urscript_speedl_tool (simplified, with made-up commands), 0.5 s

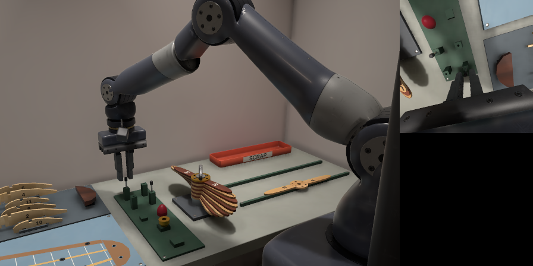R -196 400 904, 0 100 0, -87 0 -50, 15. Base. Camera 476, 0 30 95, 100 0 0

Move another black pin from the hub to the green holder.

speedl(in_tool([0.006, -0.006, -0.055, 0.00, 0.01, 0.14]), a=5)
rq_move(220)
set_base([0.000, 0.000, 0.000])
